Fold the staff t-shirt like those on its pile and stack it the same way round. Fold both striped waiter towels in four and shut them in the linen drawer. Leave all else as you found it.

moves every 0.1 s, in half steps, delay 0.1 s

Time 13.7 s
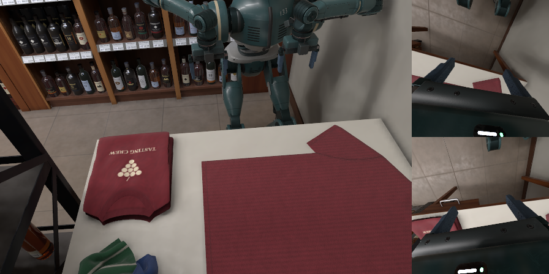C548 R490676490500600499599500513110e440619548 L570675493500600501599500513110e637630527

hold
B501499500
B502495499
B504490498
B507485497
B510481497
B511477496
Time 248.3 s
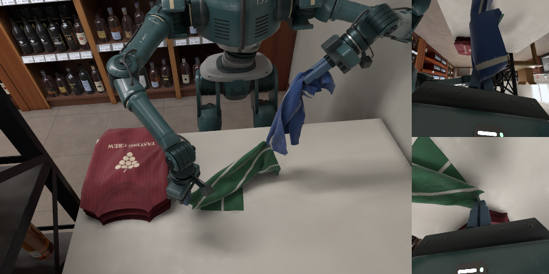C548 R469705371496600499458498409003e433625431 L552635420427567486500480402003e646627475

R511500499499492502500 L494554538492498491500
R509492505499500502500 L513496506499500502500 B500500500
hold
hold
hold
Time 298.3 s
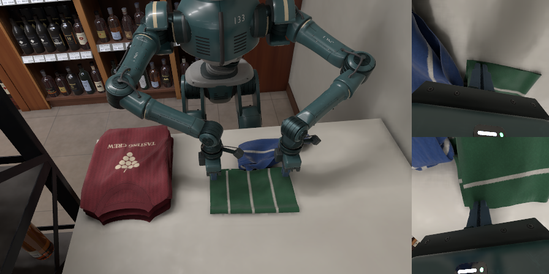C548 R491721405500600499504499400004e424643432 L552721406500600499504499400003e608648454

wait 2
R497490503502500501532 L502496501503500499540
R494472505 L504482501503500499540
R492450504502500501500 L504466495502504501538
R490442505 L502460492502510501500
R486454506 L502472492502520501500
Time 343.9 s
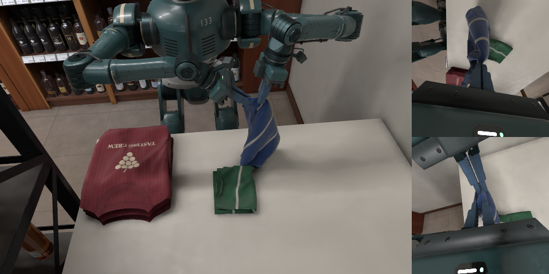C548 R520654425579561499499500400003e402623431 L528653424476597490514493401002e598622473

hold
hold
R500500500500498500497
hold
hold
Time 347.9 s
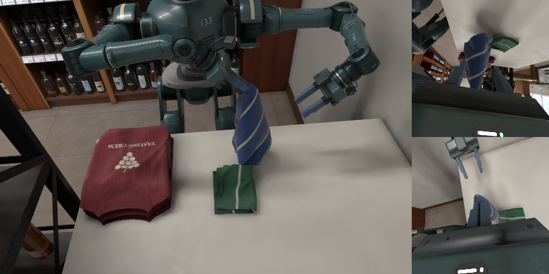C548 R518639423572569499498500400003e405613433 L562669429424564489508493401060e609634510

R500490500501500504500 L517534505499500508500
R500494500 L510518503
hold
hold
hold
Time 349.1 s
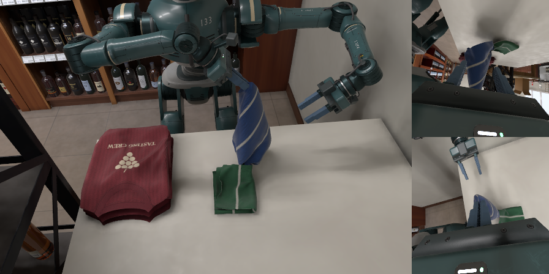C548 R518637423571571499498500400003e406612434 L564674430422562489508493401060e608634511

R502498482 L500500481 B491500500
R500498479 L501498477 B489500500
R501500477 L502498475 B488500500
R502500473 L502500473500500500500 B487500500
R503500470 L501500471e499498470 B485500500
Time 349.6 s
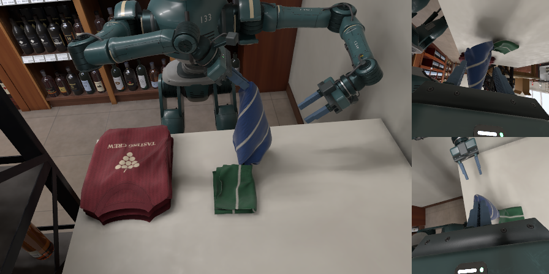C548 R518637423571571499498500400003e408614440 L564674430422562490508493401060e608635511

R501500469 L501500469e498498468 B484500500
R501498471 L501498469e496498467 B484500500
R501500469 L500500466 B484500500
R502500467 L500502466 B484500500
R501500469 L501500469 B485500500
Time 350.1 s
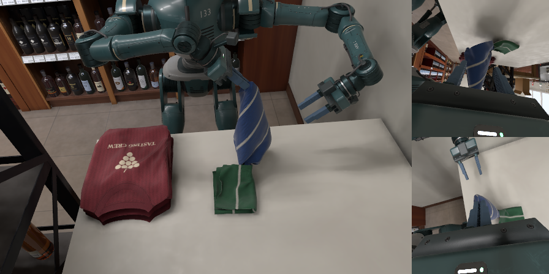C548 R518638423571571499498500400003e410615447 L564674430422562490508493401060e606635510

R501498469 L501500471 B485500500
R501498469 L501500471 B486500500
R502498473 L502500473 B486500500
R503498478 L502500475 B488500500
R500500479 L501500477 B489500500
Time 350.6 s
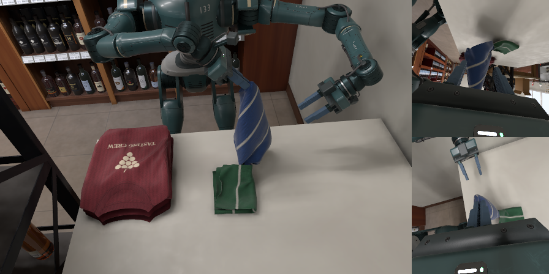C548 R518637423570571499498500400003e414617455 L564674430422562490508493401060e604636511

R500500481 L500500479 B491500500
R501500484 L499500485 B492500500
R502500488 L501498490 B494500500
L501498492 B496500500
R499500496 L499500496
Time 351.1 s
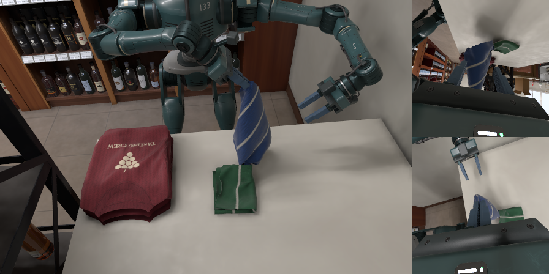C548 R518637423570571499498500400003e415617458 L564674430422562490508493401060e602636511

hold
R500500500
hold
hold
hold
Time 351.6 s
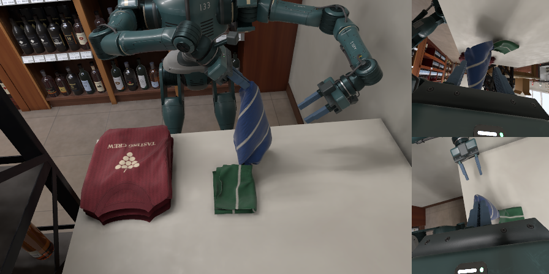C548 R518637423570571499498500400003e415617458 L564674430422562490508493401060e602636511

hold
hold
hold
R500502500500506500500 L498506506501496503500
R503504499500514500500 L496514513503492503500
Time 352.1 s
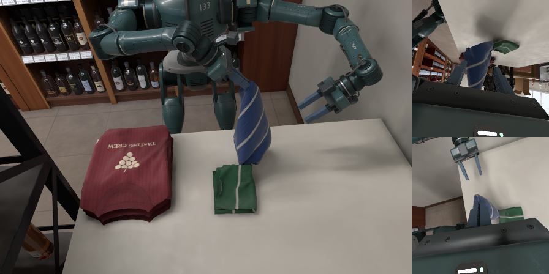C548 R518638423570571496495500400003e415617458 L563675431422561488510494401060e602636511

R503504499500524500500 L493522523503486505500
R503504499500530500500 L491528529504482508500
R503506499500532500500 L492530531506480508500
R503508497498532499500 L490530531504480508500
R501508496498532499500 L492530527502480507500
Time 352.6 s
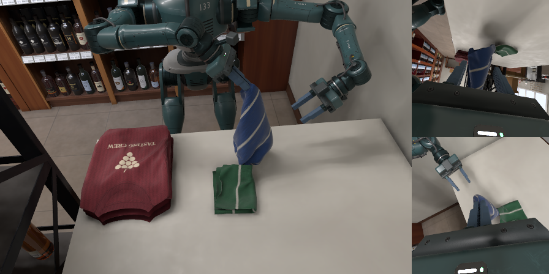C548 R519639422567571477468500405003e412612460 L561682438421557477527498404060e606637524

R501506498500534500500 L490528524501480509500
R503506497500534500500 L489528522499480508500
R503508497500532500500 L488528519497482510500
R503508497500532500500 L488526519497482510500
R501506496500532500500 L488524517496482507500
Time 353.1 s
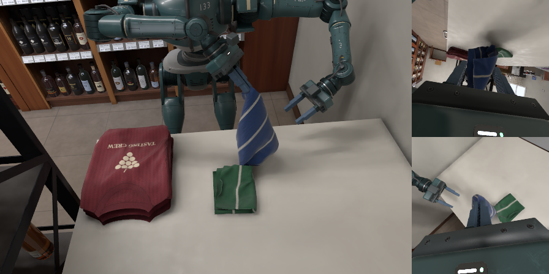C548 R519641422559571460444500417003e415603463 L558689443422550463543500410060e607636534

R501504498500528500500 L491520514496484505500
R501504498500520500500 L494516511498488506500
hold
hold
L498500499
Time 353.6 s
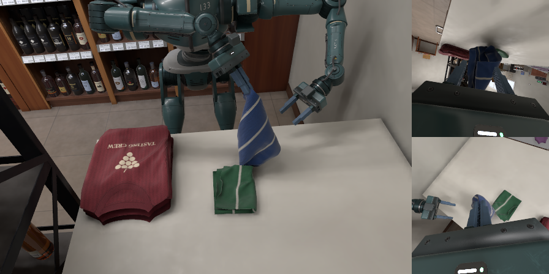C548 R520642421552571452432500426003e418600464 L557692446424547455551500414060e607635538

hold
hold
hold
hold
hold
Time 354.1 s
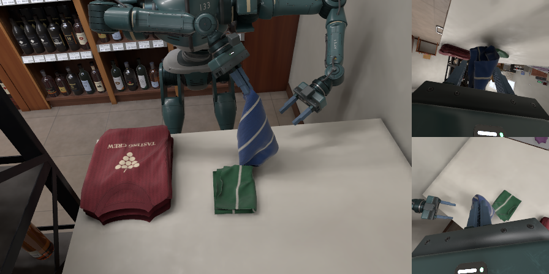C548 R520642421552571452433500426003e418600464 L557693446424547456550500414060e607635538

hold
hold
hold
hold
hold
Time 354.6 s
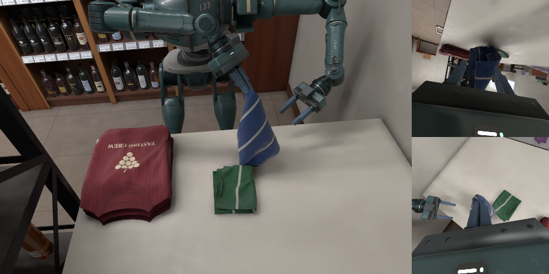C548 R520642421552571452433500426003e418600464 L557692446424547456550500414060e607635538

hold
hold
R502500501500502500500 L502500501
R509502497500504500500 L506500495500498500500
R518502491500504500500 L513500492
R530506486500506500500 L521500488501496498500
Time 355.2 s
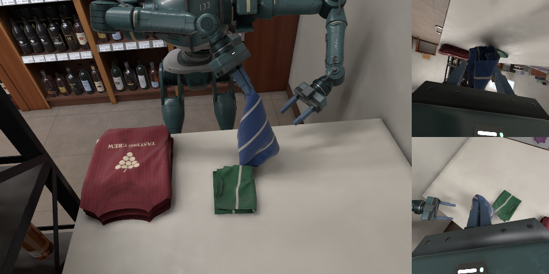C548 R522642420551571451431500428003e420600464 L559693445424547455551500414060e607635538

R538506480498508499500 L526500485501496498500
R542506480498510499500 L526498483501496498500
R542506480500510500500 L529498482501496498500
R542506480500510500500 L529500482501494498500
R542506480498510499500 L529500482
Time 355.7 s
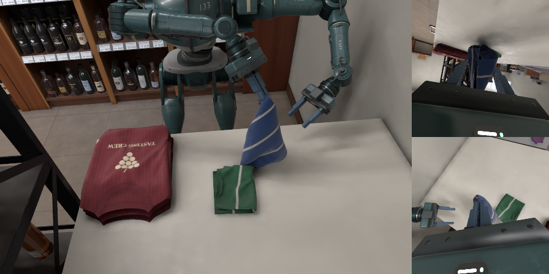C548 R533644415546571447425500434003e435603465 L566692440427549452555500417060e607636536

R542506480498510499500 L528500484501496498500
R540506479500510500500 L526500483501494498500
R533504483 L523500486
R525502489499504497500 L516500490
R513502493499504497500 L508500494500498500500
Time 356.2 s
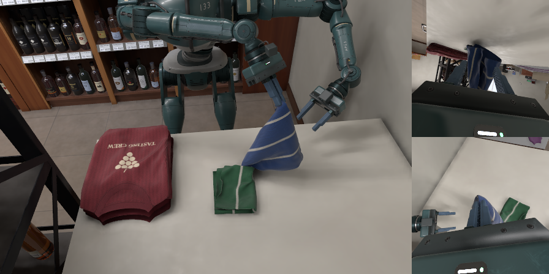C548 R542646410543571444421500439003e448608469 L572692436429550450557500418060e607637534

R503500497500502500500
hold
L499500502
hold
hold
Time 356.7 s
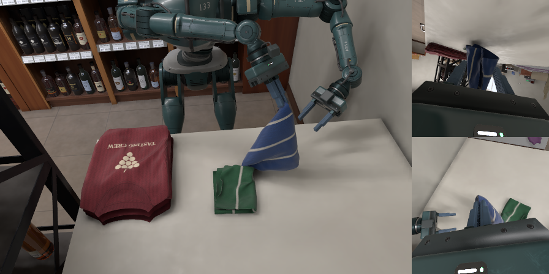C548 R542645410543571444420500440003e449608469 L572692436429550449558500419060e607637534

hold
hold
hold
hold
hold
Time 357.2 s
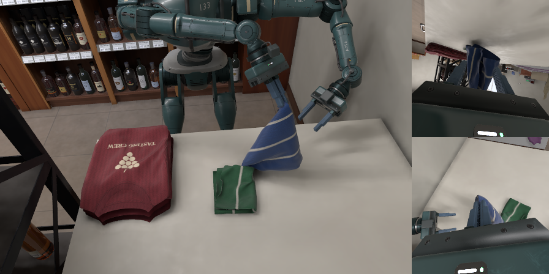C548 R542645410543571444420500440003e449608469 L572692436429550449558500419060e607637534

hold
hold
hold
hold
hold
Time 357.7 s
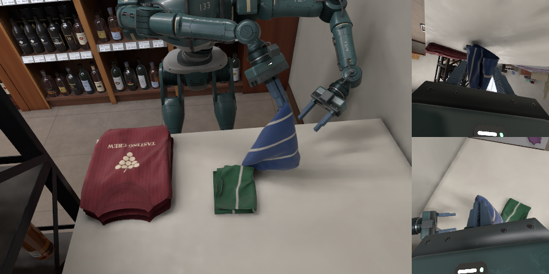C548 R542645410543571444420500440003e449608469 L572692436429550449558500419060e607637534

hold
hold
hold
hold
hold
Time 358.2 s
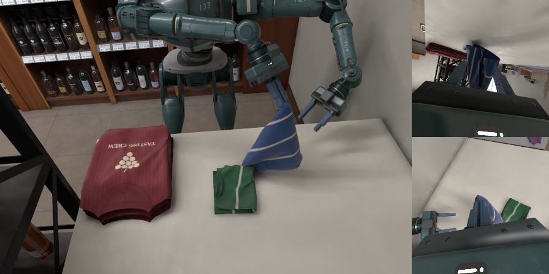C548 R542645410543571444420500440003e449608469 L572692436429550449558500419060e607637534

hold
hold
hold
hold
hold
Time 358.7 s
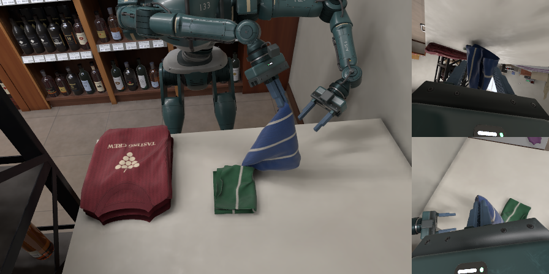C548 R542645410543571444420500440003e449608469 L572692436429550449558500419060e607637534

hold
hold
L499502491500498500510
L500506481499494502500
L499512470499490502500
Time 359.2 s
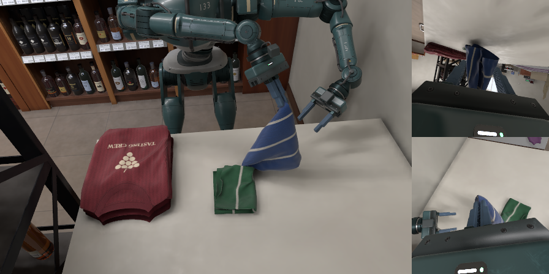C548 R542645410543571444420500440003e449608469 L572693434431549447560500420070e607637533

L498514461499488504500
L496514459497486503500
L496514459497486503500
L493512462497490503500
L489510463497492501500
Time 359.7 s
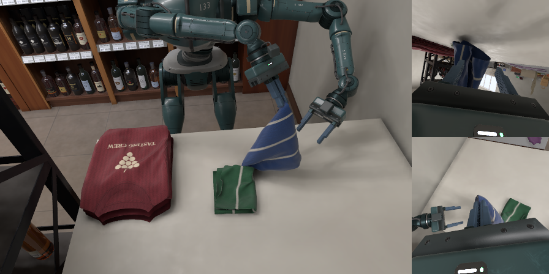C548 R542645410543571444420500440003e449608469 L571697424435546440568500427070e606641526

L479508466
L474504471500498500500
L478502478
L484502484
L492502491
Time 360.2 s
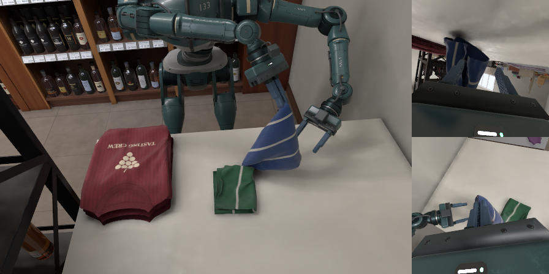C548 R542645410543571444420500440003e449608469 L565698417436546438570500428070e604643520

hold
hold
hold
L495500494
L487500488
L479500479
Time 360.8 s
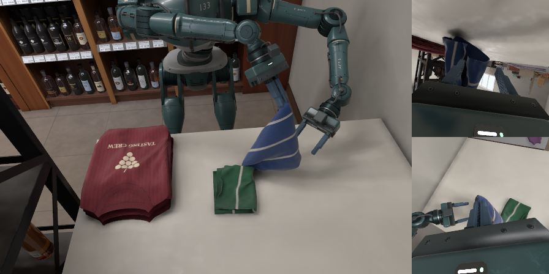C548 R542645410543571444420500440003e449608469 L564698415436546438570500428070e604643518

L476500476
L473500473e491498470
L475500473
L479498479
L485500487
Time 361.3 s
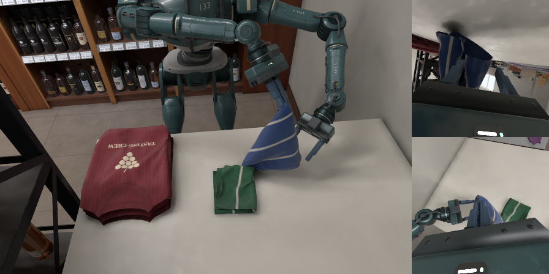C548 R542645410543571444420500440003e449608469 L557698408436546438570500428070e602644511

L492500491499498502500
hold
L500500500500500500500
hold
hold
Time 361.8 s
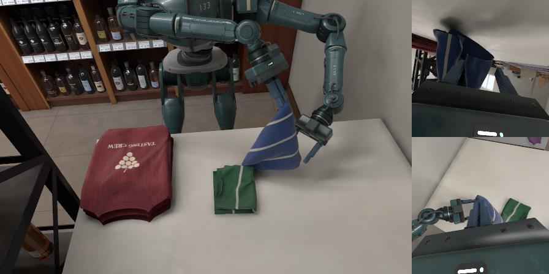C548 R542645410543571444420500440003e449608469 L557698407436545438570500429070e601644511

L501500498500500500492
L503500497
L506500494
L509500492500500500492
L509500490
L507500490500500500492
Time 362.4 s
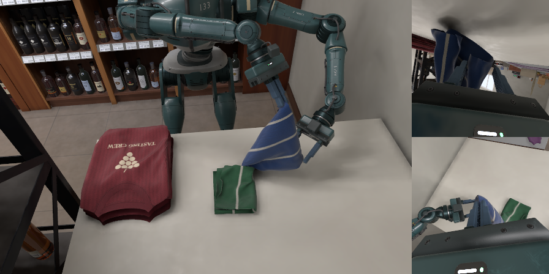C548 R542645410543571444420500440003e449608469 L558698406436545438570500429054e601645509

L507500492
L506500495500500500492
hold
L501500498500500500497
hold
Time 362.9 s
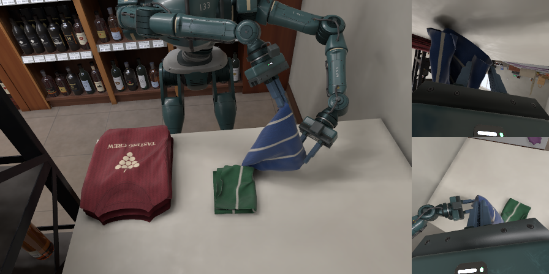C548 R542645410543571444420500440003e449608469 L559698404436545438570500429035e600645508

L500500500
hold
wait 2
L502500494500500500492
L504500489
L501498490
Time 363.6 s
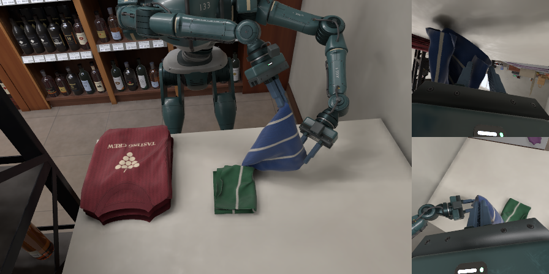C548 R542645410543571444420500440003e449608469 L560698403436545438570500429027e600645507

L502498494501500498492
L501500498
L500500500500500500492
hold
L500500500500500500496
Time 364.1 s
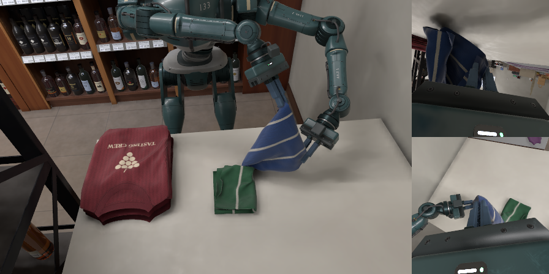C548 R542645410543571444420500440003e449608469 L560698403436546438570500429011e599645507

hold
L500500500500500500497
hold
hold
hold
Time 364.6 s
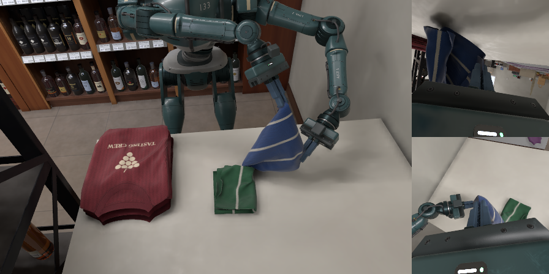C548 R542646410543571444420500440003e449608469 L560698403436546438570500428003e599645507

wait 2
R497500501 L497500501
R489500503500496500500 L495492503503504497500
R477502501501488503500 L494480505507510490500
R461502502505480504500 L490468505512516483500
R452504506507476504500 L487460508515520480500
R446504506506474506500 L488456511517520478500
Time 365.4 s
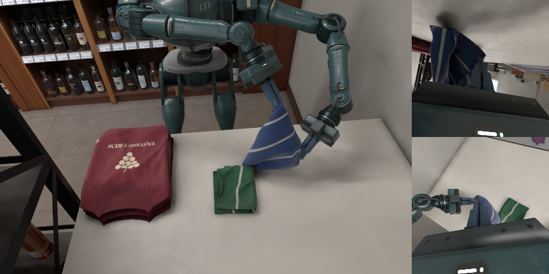C548 R535646411548573451429500430003e438608465 L558692404436557449562499421003e599638504

R446504506506474506500 L491456510517520478500
R446506506506474506500 L486456510515522478500
R442508505506474508500 L479458512514522477500
R438510503505472510500 L475460513512520475500
R437512505507472511500 L472462514512520475500
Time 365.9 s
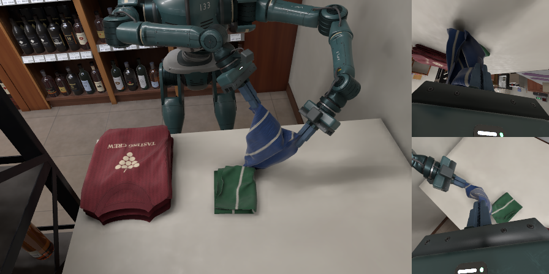C548 R521648412552578466446499416003e422611460 L554681407441574468547499412003e595628497

R436514505507474513500 L470462514510520474500
R436512503507474513500 L470462514510522476500
R436512503507474513500 L470462514510522476500
R434514502507474513500 L470464514510520474500
R432516502505474512500e464506501 L467468513508518473500
